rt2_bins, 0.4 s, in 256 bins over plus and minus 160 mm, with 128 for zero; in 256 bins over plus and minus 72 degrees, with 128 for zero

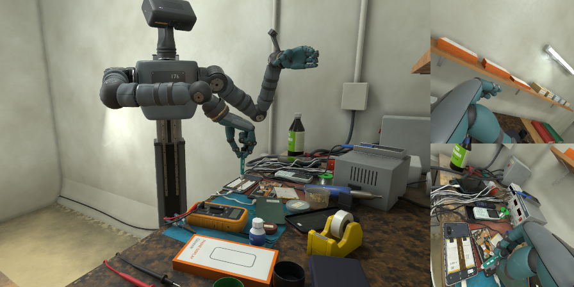R 397 196 131, -2 12 -99, -6 99 12, 0, tips 15 39 124, 24 56 126, 5 53 125, -10 43 56, -22 42 51. L 322 387 412, 79 -56 -24, -61 -76 -23, 96, tips 15 12 123, 21 -106 124, 4 -106 125, -13 -107 122, -28 -104 102. Camera 1174 -46 342, -96 20 -22, 20 98 -1

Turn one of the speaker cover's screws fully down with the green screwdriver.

0 128 128 128 128 128 167 255 128 128 128 128 128 128 128 128 128 128 128 128 128 128 128 128 128 128 128 128 128 0 128 128 128 128 128 128 128 128 128 128 128 128 128 128 128
